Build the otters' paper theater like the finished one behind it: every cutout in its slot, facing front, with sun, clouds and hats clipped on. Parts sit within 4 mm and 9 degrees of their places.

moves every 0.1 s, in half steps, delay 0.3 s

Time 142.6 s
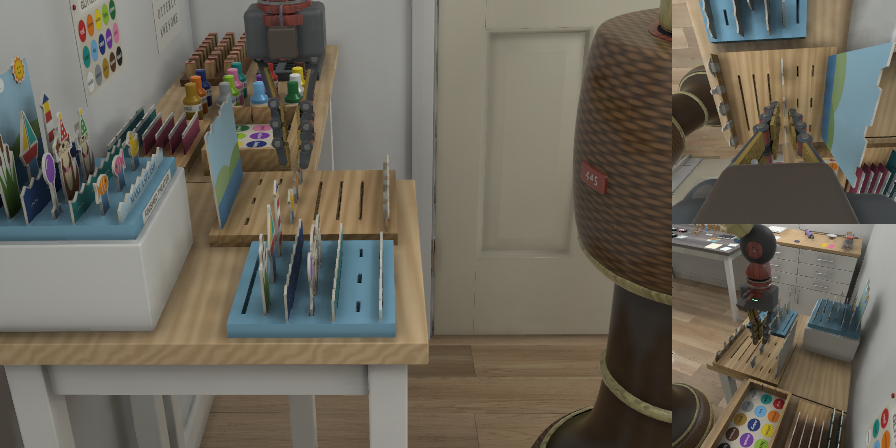C526 R486591499501600500400501506013e554443512

hold
hold
hold
hold
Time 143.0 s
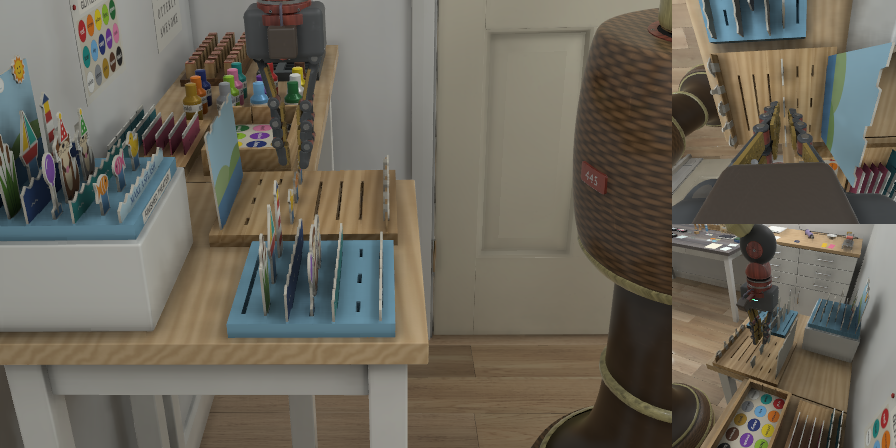C526 R486591499501600500400501506013e554443512

hold
hold
hold
hold
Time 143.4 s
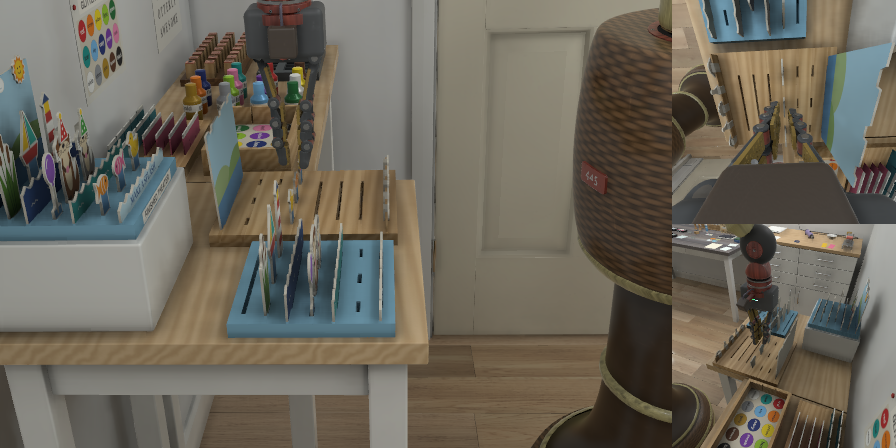C526 R486591499501600500400501506013e554443512

R500500500
R502512500
R502524500
R502532502
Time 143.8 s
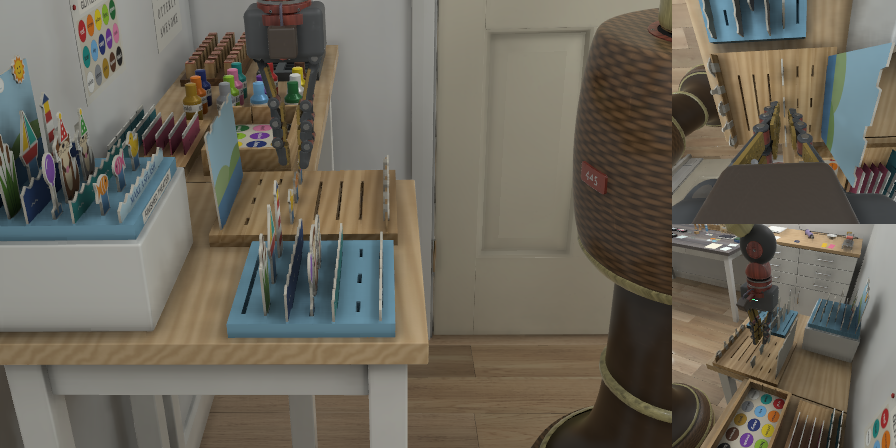C526 R486591499501600500400501506013e554443512

R500528502
R502518502
R502508502
R502502502
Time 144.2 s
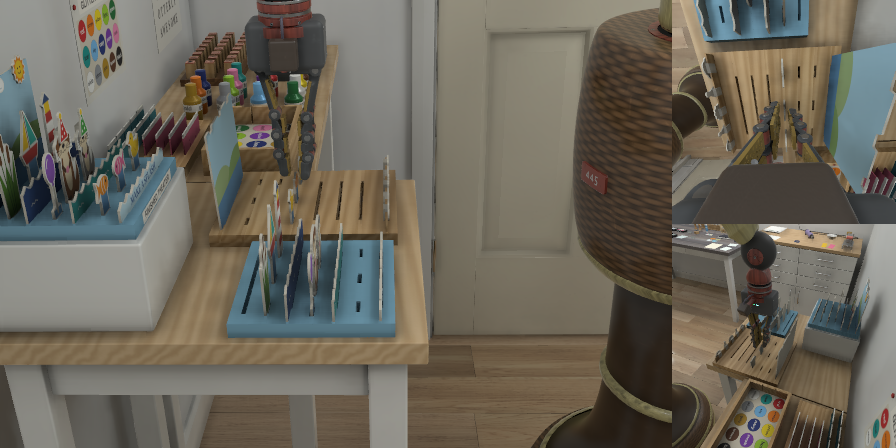C526 R486596499501600500400501506013e551447512

hold
hold
R502496500500500500487
hold
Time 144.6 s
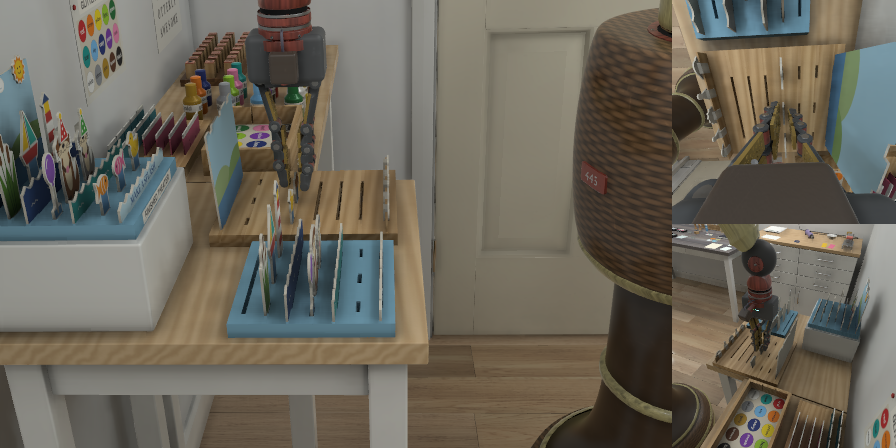C526 R486599499501600500400501506013e550447512

hold
hold
hold
hold
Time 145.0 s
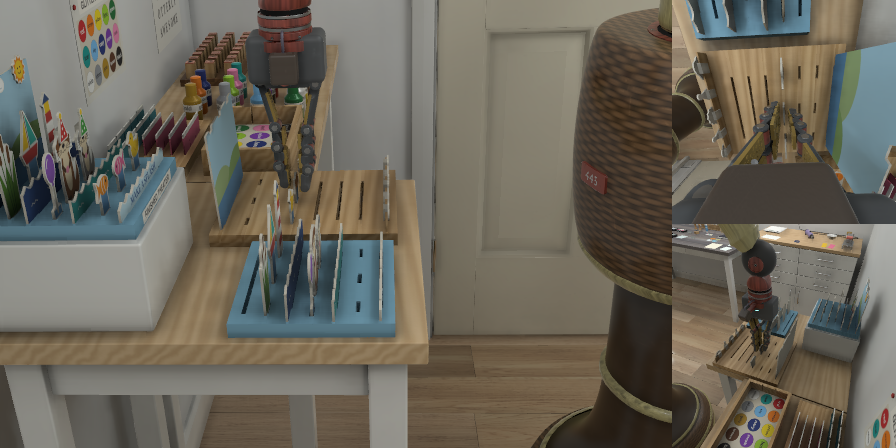C526 R486599499501600500400501506007e550447512

hold
hold
hold
hold
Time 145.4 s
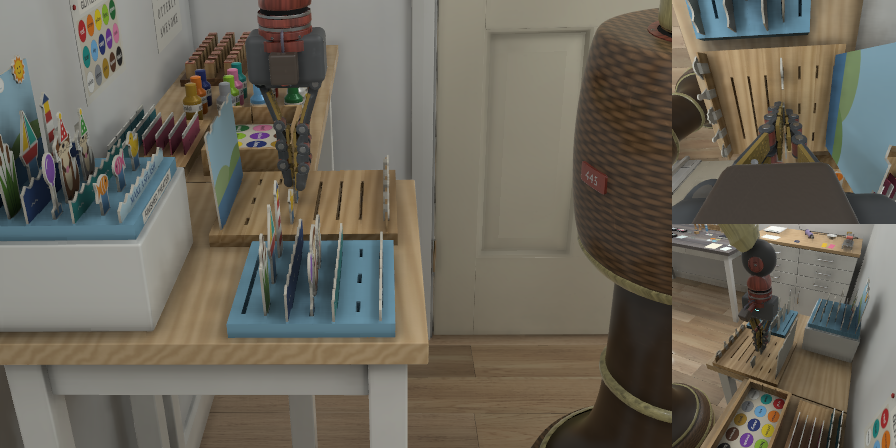C526 R486599499501600500400501506002e550447512

hold
R502478502
R502456500
R505430488
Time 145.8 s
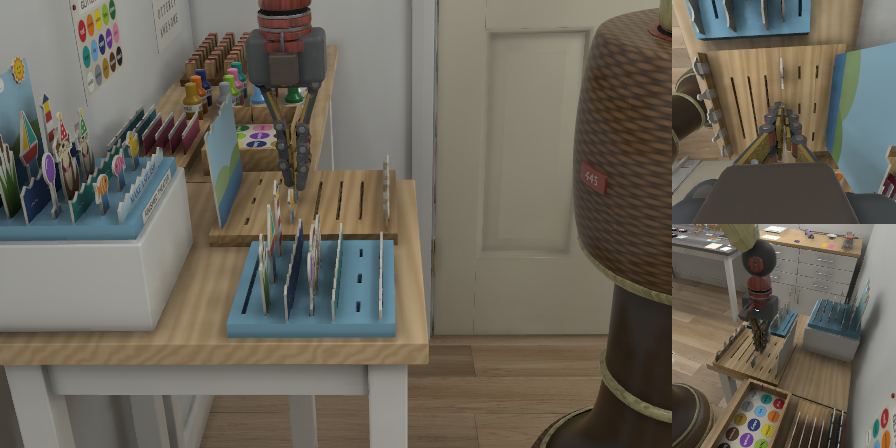C526 R486599499501600500400501506001e550447512

R511418471
R518420440
R525438412
R529464392
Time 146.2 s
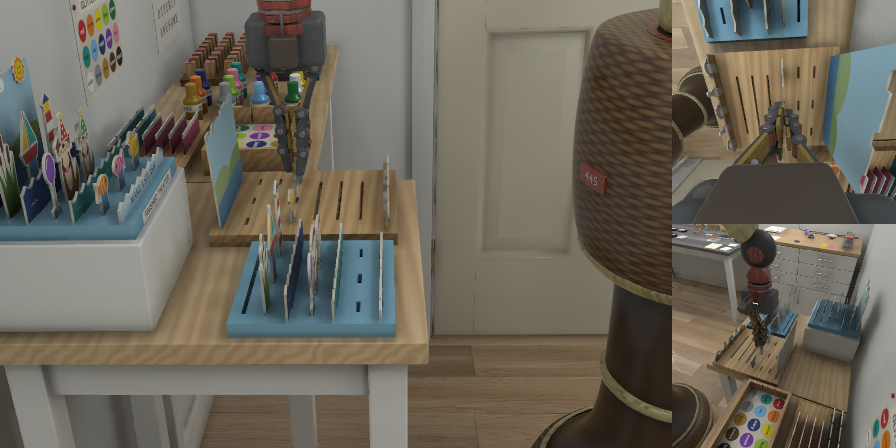C526 R486588496500600500400500506001e556441511

R532482387
R532496385
R534502387
R534506387
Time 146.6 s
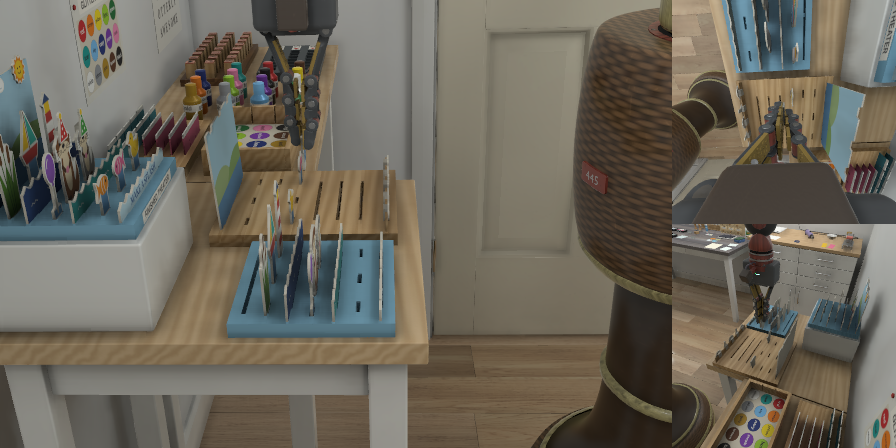C526 R491579476501600501400501506001e563437503

R534508387
R531514389
R533524393
R528534406
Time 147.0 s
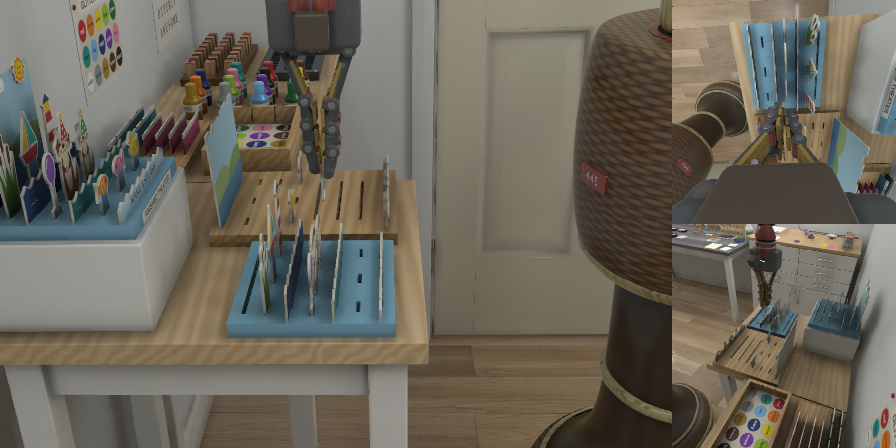C526 R498580453501600501400501506001e565439491

R521544428
R512544459
R506538482
R502524498
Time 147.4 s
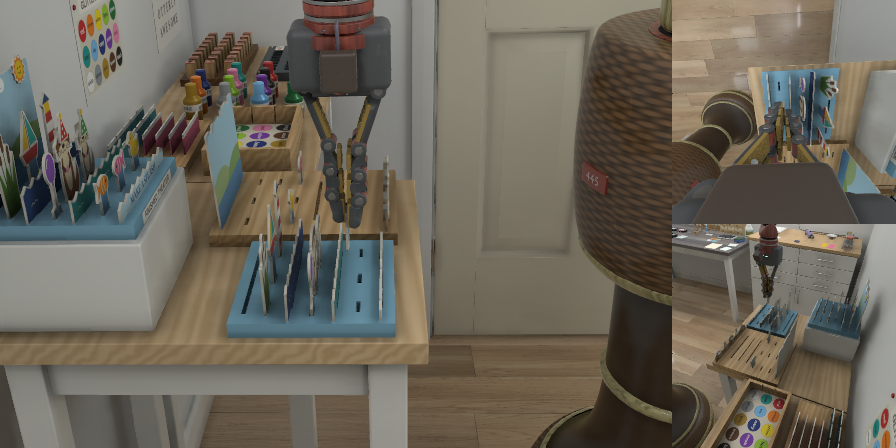C526 R503587434501600502400501506001e564446480

R502514502
hold
R502500502
hold
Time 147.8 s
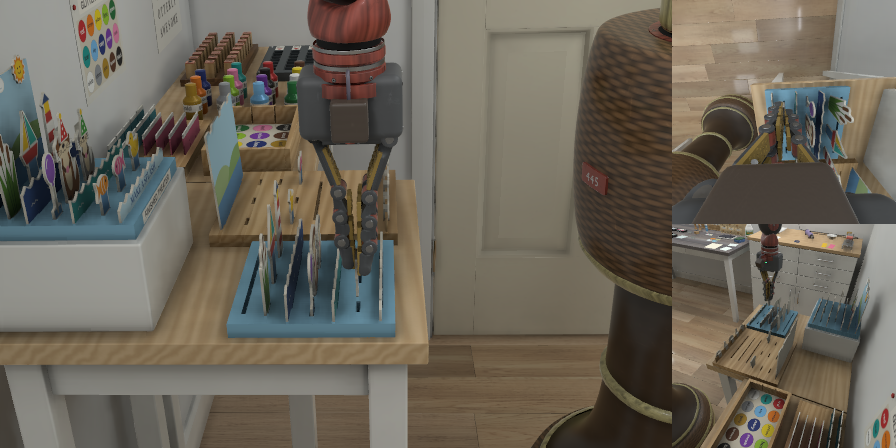C526 R504593431501600501400501506001e563449477

hold
hold
hold
R502494504
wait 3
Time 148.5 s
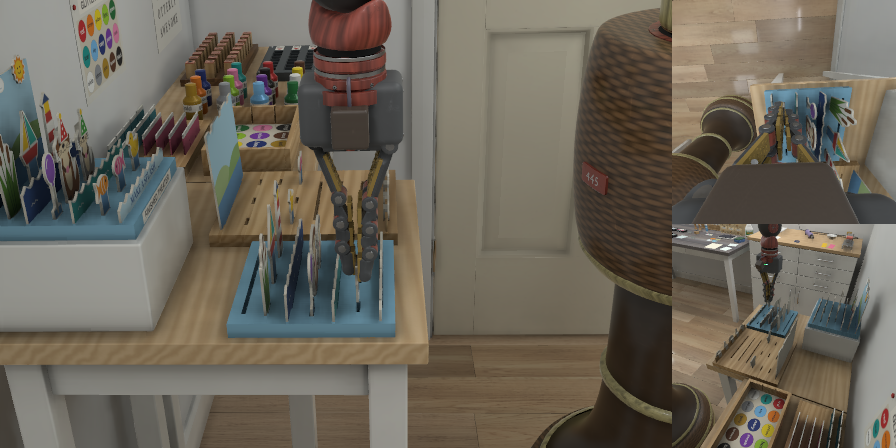C526 R504594431501600501400501506001e562450477

R502502504
R502506504
R502508504
R500506502
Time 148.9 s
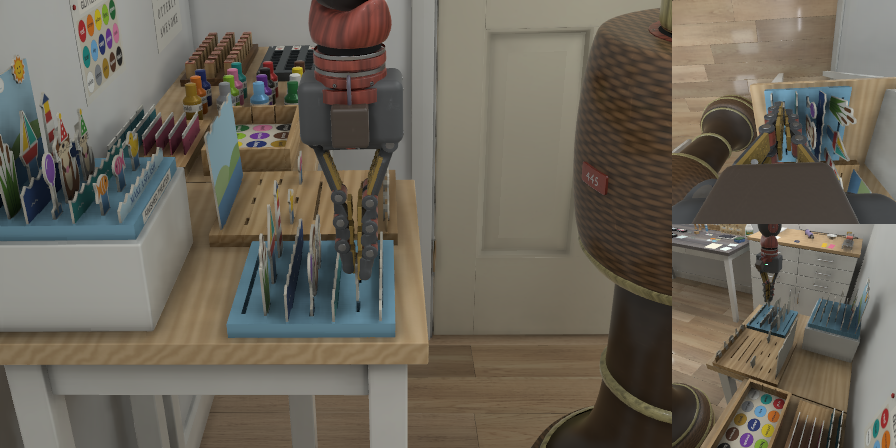C526 R504594431501600501400501506001e562450477

R500506502
R502508502
R502508502
R502508502
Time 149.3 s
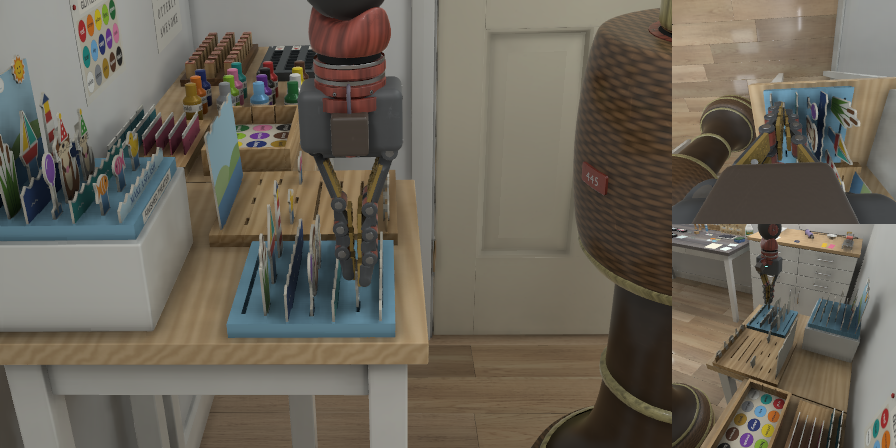C526 R504596432501600501400501506001e562451476

R500506502
R502504502
hold
R502498502
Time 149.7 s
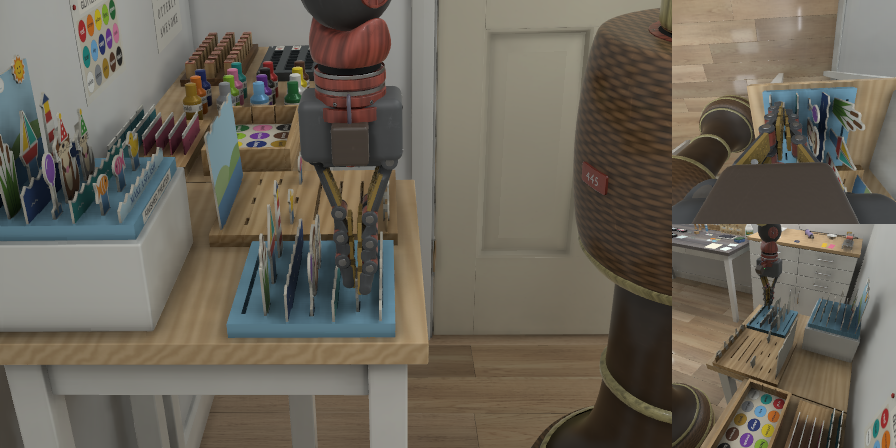C526 R504598432501600501400501506001e561452476

hold
hold
hold
hold
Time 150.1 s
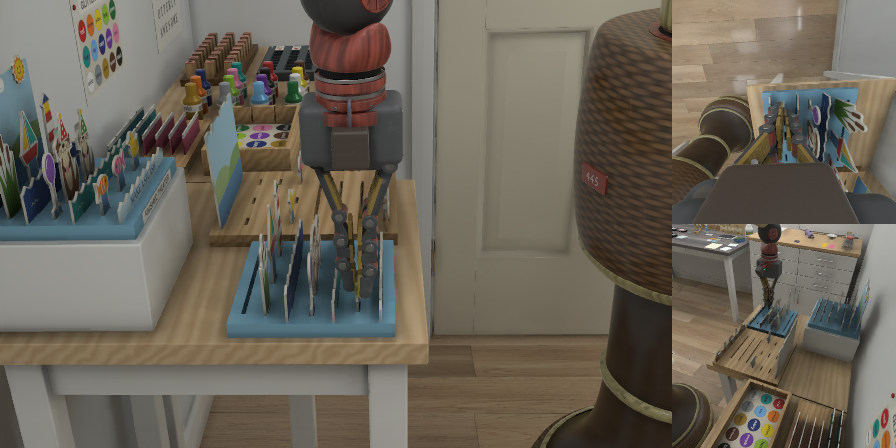C526 R504599432501600501400501506001e561453476

hold
hold
hold
hold
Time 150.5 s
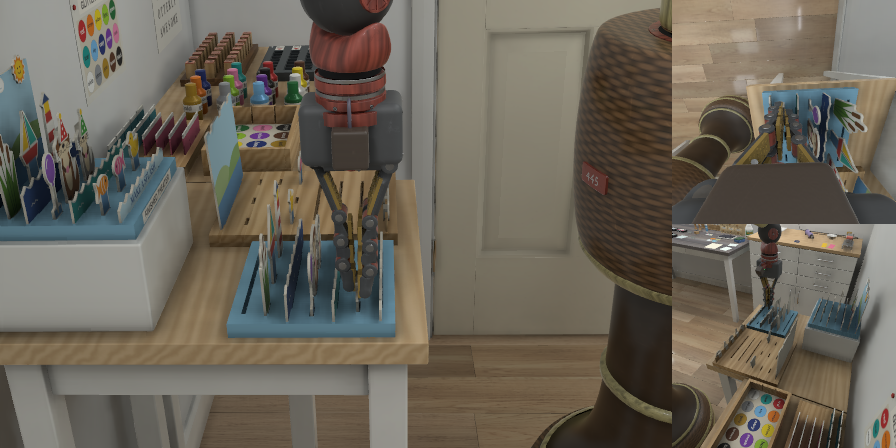C526 R504599432501600501400501506001e561453476

R502498502500500500510
R502498502500500500507
hold
hold
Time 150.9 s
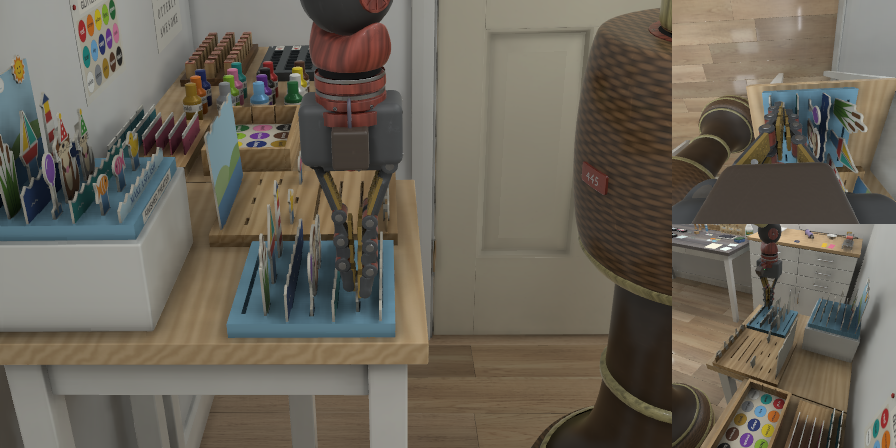C526 R504599432501600501400501506001e561453476

hold
hold
hold
hold
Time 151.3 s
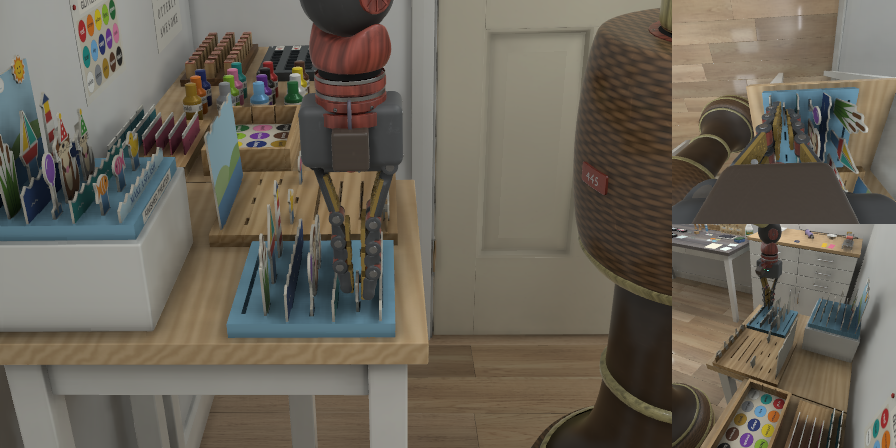C526 R504599432501600501400501506013e561453476

hold
hold
R500478502
R502460502
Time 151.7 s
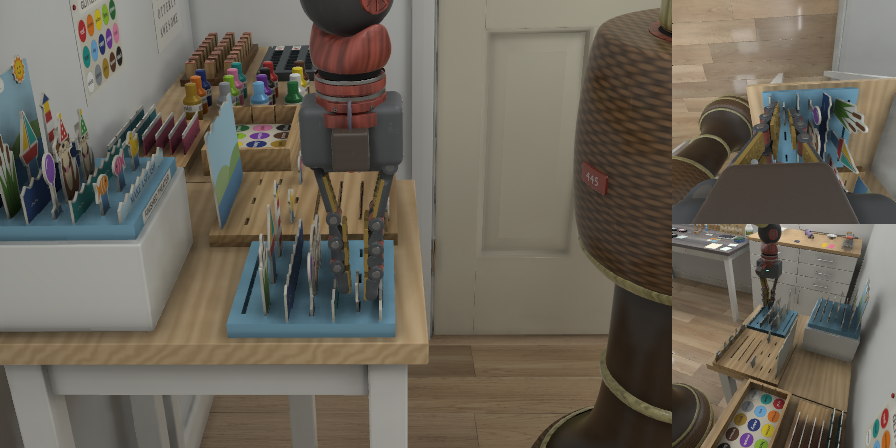C526 R504599432501600501400501506013e561453476

R500436504
R501428512
R494430536
R489450565
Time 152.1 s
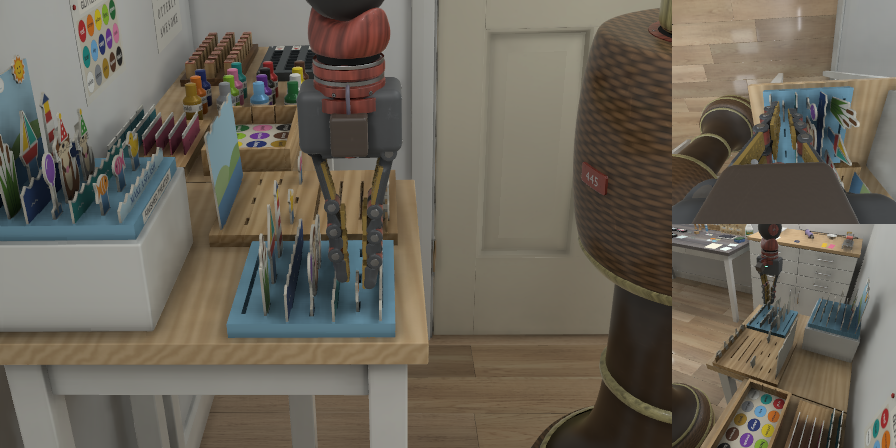C526 R503591432501600501400501506013e563449477

R483474593
R477490606
R479498612
R479500612500500500500
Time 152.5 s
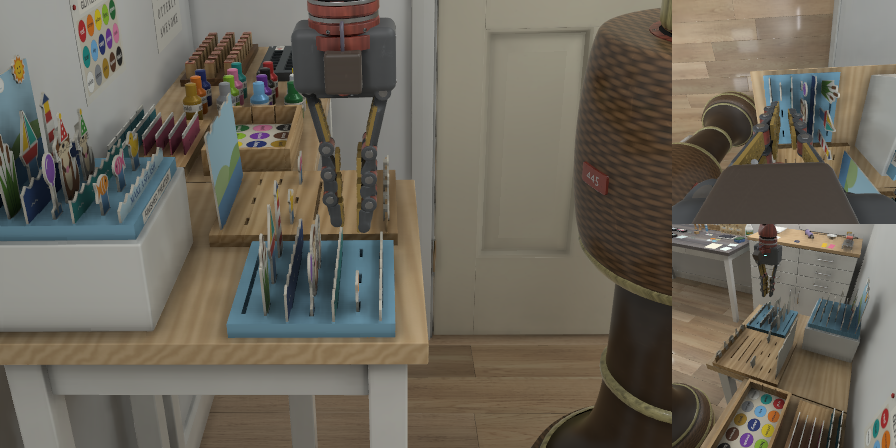C526 R501583445501600500400501506013e565441486

R479498612
R479500612
R479500612
R479502612
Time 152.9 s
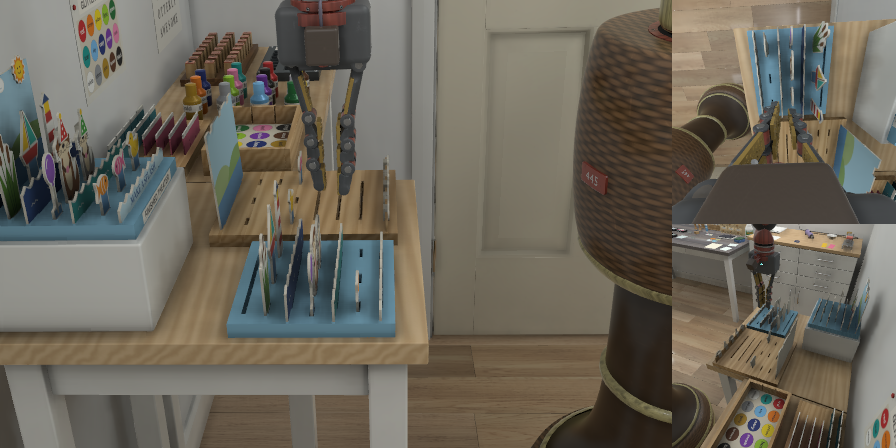C526 R497583464501600499400501506013e563439497

R477500612
R479500612
R479498610
R479502608
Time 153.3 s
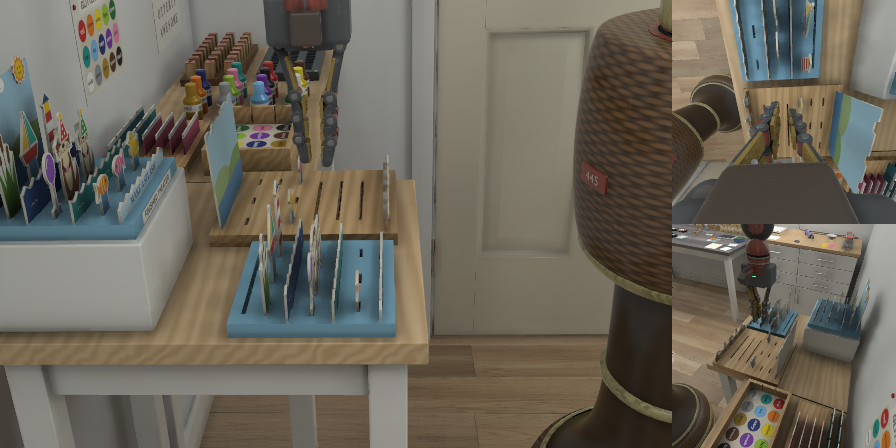C526 R492584487501600499400501506013e561438508

R480510595
R484518579
R491524549
R497526526
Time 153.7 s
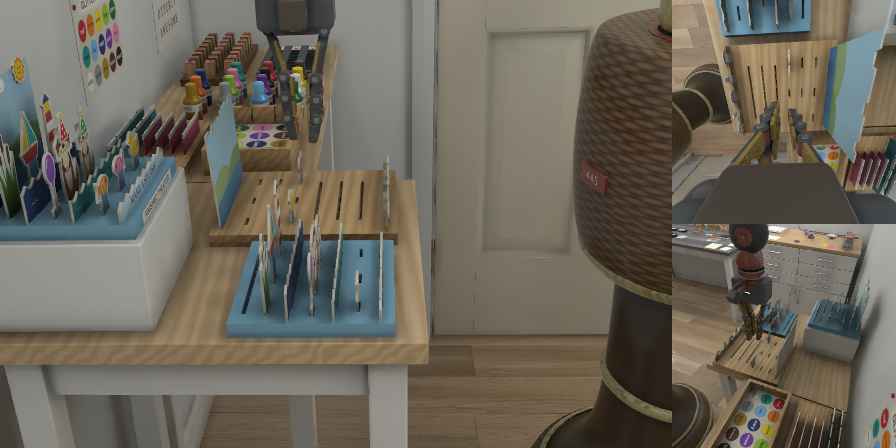C526 R487586509501600499400501506013e558438518

R501520508
R500510502
hold
hold
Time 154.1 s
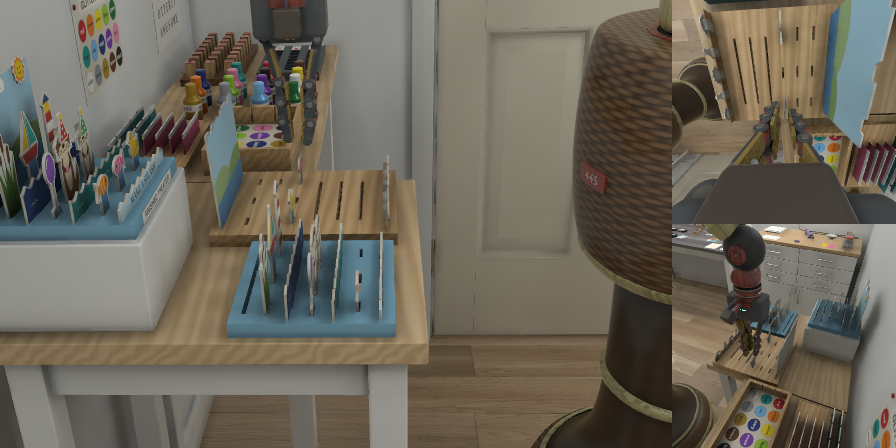C526 R486590514501600500400501506013e555442521

hold
hold
hold
R502498498
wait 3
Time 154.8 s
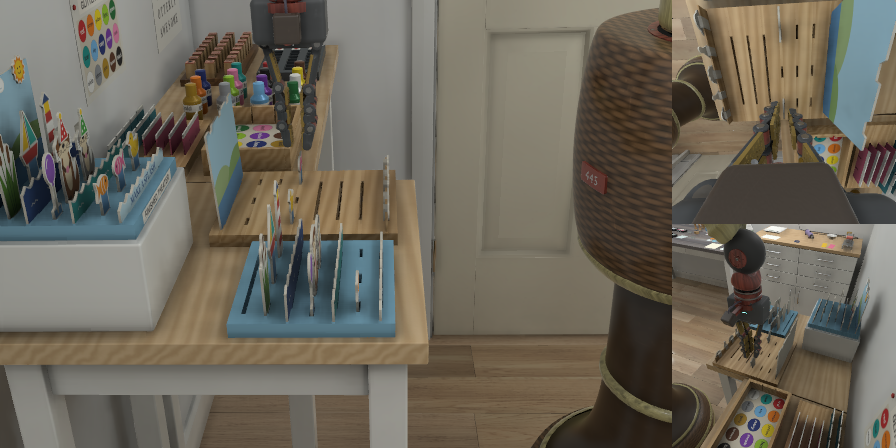C526 R486591514501600500400501506013e555442521

R504512500
R504526500
R504534500
R500528500
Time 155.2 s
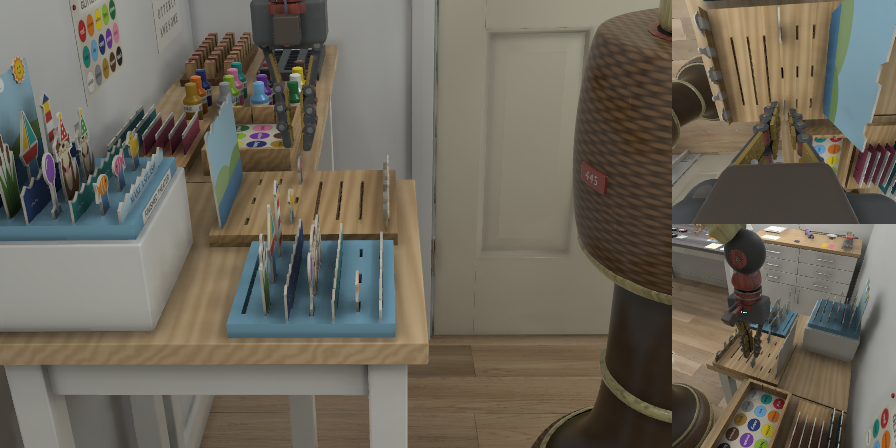C526 R486592514501600500400501506013e554442520

R502518500
R502510502
hold
hold
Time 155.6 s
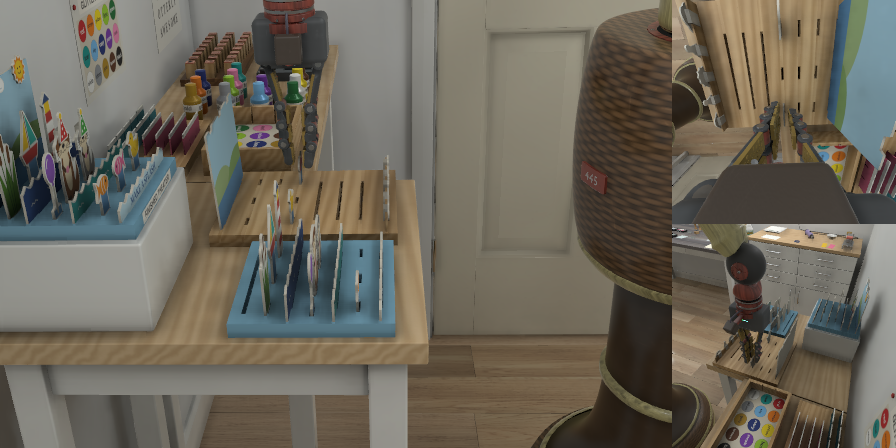C526 R486598514501600500400501506013e551446520

R502496500
R502496500500500500487
hold
hold
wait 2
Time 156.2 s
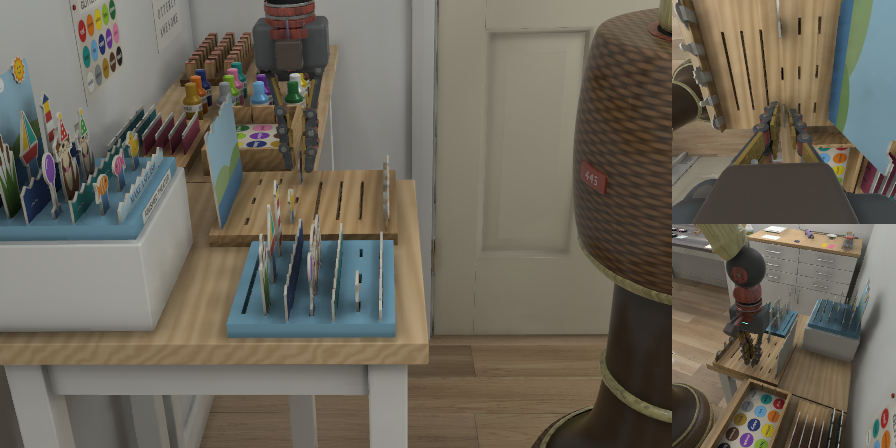C526 R486599514501600500400501506013e551446520

hold
hold
hold
R502480500
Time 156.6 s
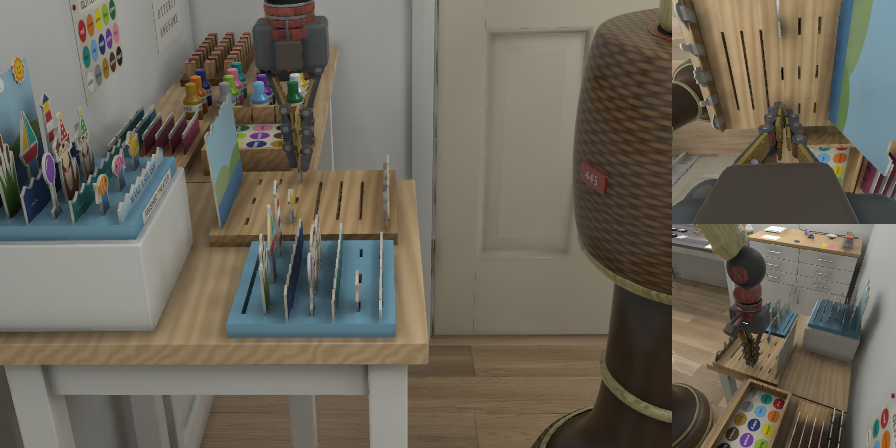C526 R486599514501600500400501506002e551446520

R504462496
R508444479
R514444457
R519456428
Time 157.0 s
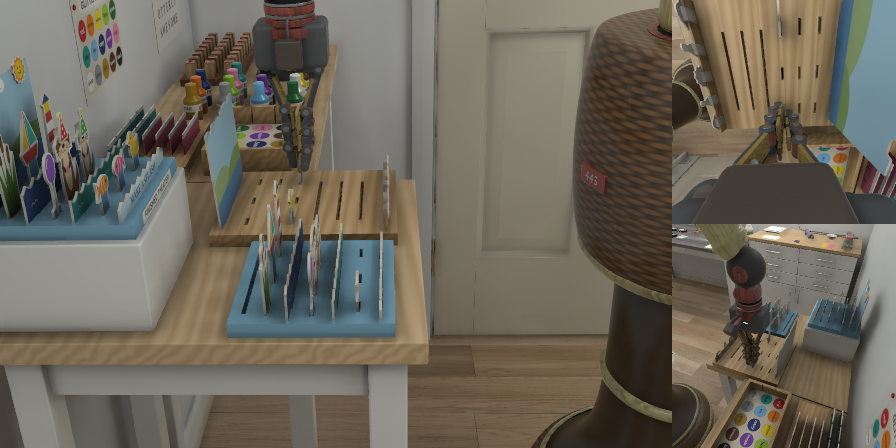C526 R486596514501600500400501506001e553444520

R528476404
R533492391
R532494387
R531494389
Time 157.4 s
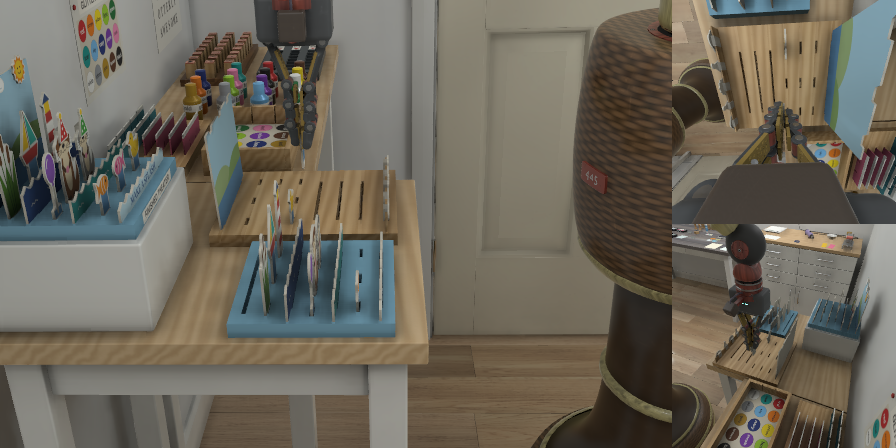C526 R490587501501600501400501506001e558439514

R531492391
R531494393
R529494392
R531496393
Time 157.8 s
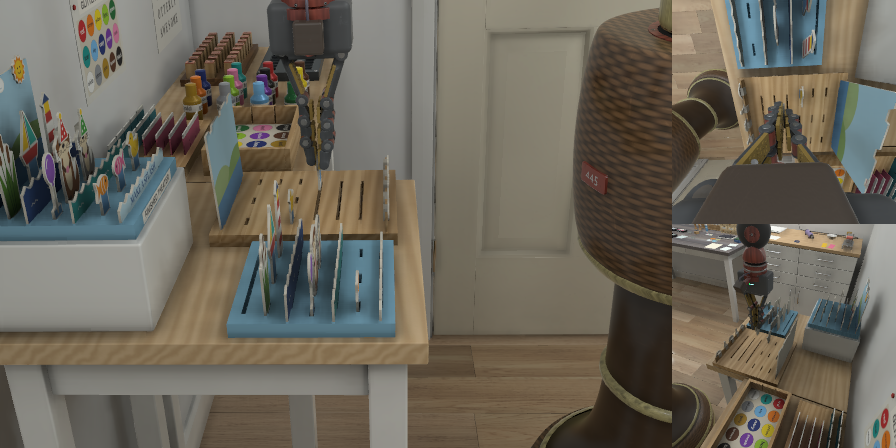C526 R495587481501600501400501506001e562439503

R531498395
R526508406
R520520426
R512528457
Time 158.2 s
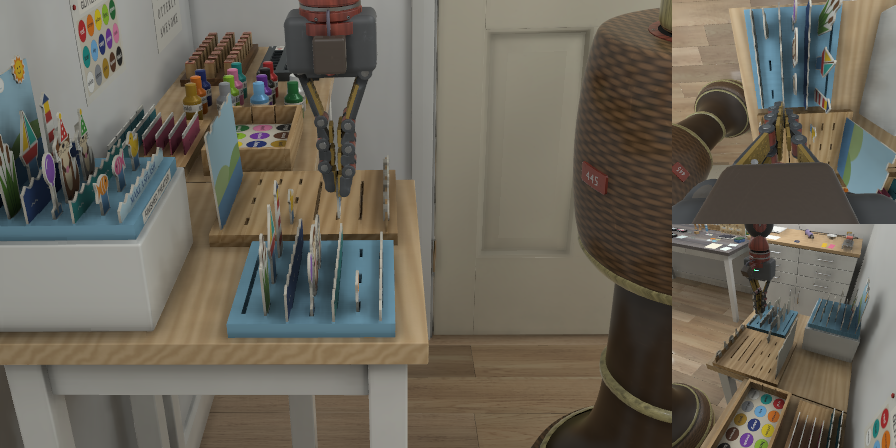C526 R502587457501600501400501506001e565440492

R506528482
R502520498
R502510502
R500502502
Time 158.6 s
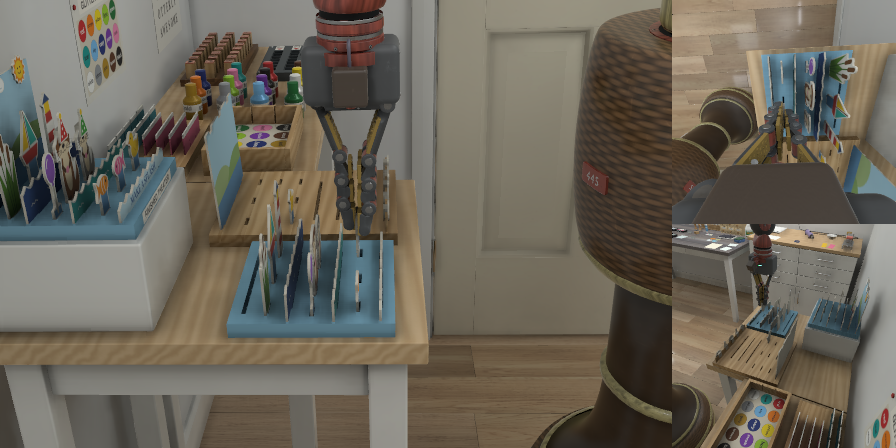C526 R504591446501600501400501506001e564445485

hold
hold
hold
hold
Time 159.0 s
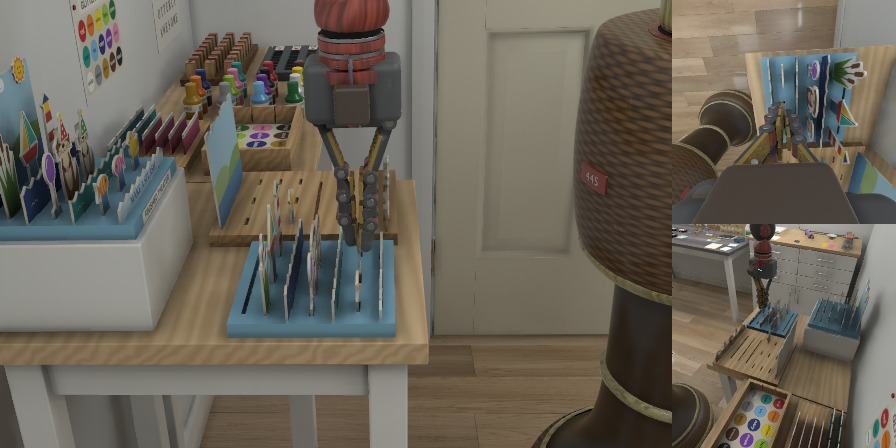C526 R504594446501600500400501506001e563446484

hold
R502496504
hold
R502496504
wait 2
R502500502
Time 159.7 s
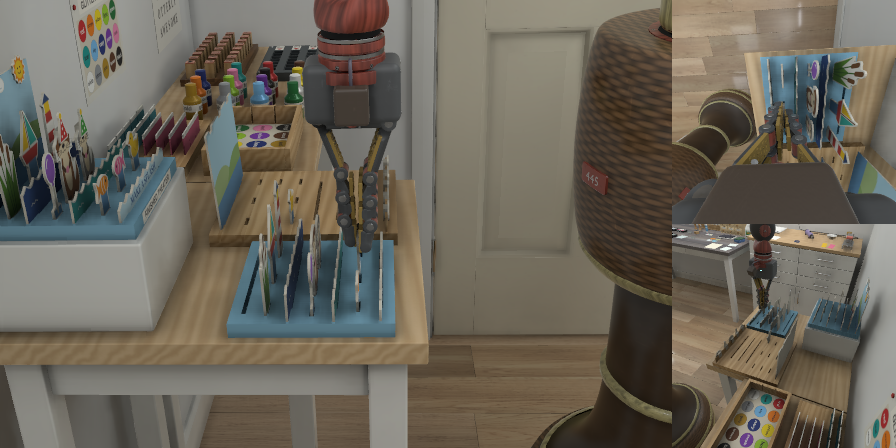C526 R504594446501600500400501506001e563446485

R502504502
R502508502
R502508502
R502508502
R502508502
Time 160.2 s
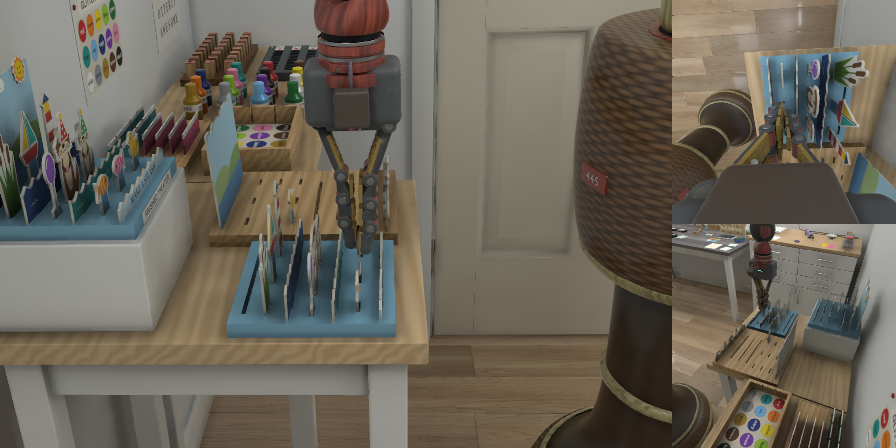C526 R504595446501600500400501506001e562446484

R502508502
R502508502
R502506502
R502504502
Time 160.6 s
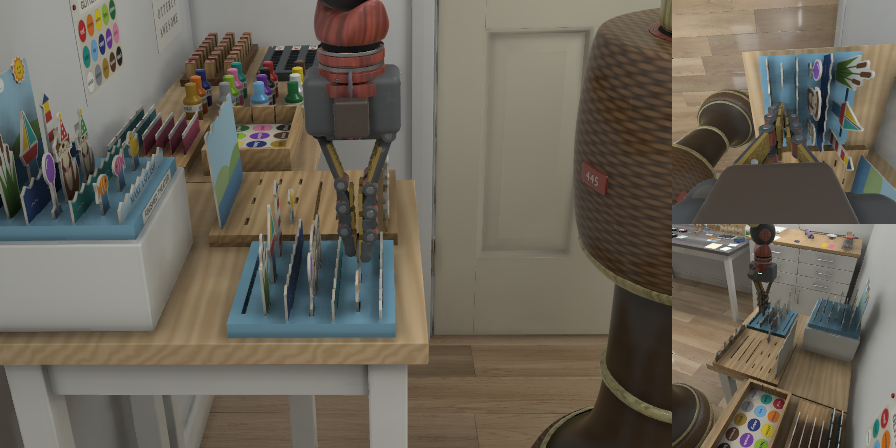C526 R504598446501600500400501506001e561448484

hold
hold
hold
hold
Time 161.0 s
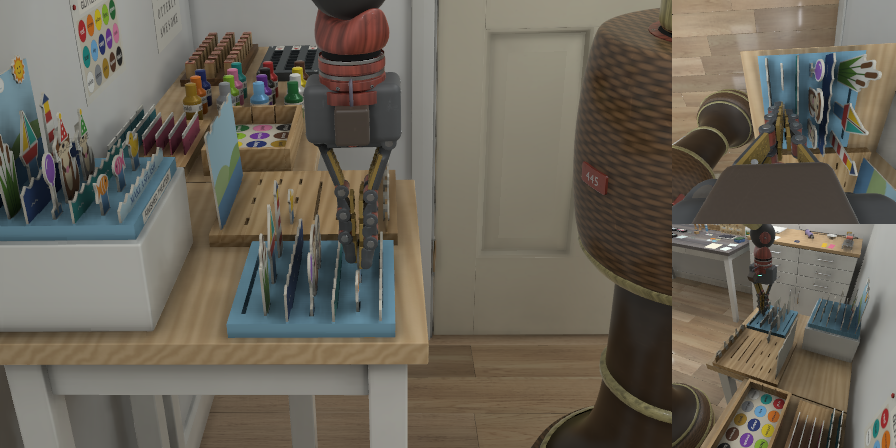C526 R504599446501600500400501506001e561449483

hold
R502498504500500500510
R502498504500500500507
hold
R502498502
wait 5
